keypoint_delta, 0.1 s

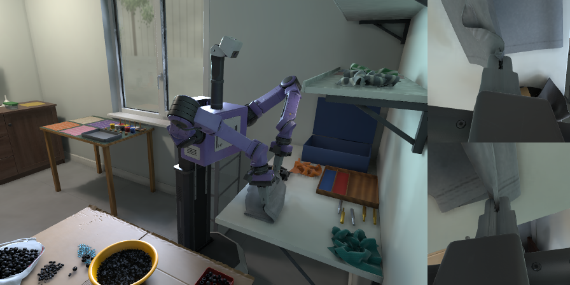R 220 564 918, 22 97 -11, 84 -25 -48, 4. L 317 528 1153, -14 99 -11, -67 -1 74, 3. Base. Camera 651, 1 33 94, 100 -2 0

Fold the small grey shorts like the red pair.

R485507509508497492501498497 L480511513503501499491499502 B500500500
